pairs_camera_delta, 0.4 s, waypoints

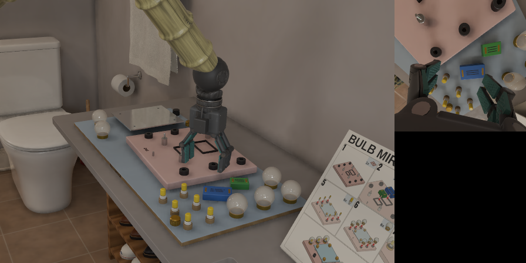R 21 75 1265, -5 92 38, 89 21 -40, 89. Camera 652, 4 -92 -38

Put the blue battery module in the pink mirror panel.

position x=+33 y=+53 z=+1 rotation rx=+0.7 ry=-20.5 rz=-8.8 grip=-1
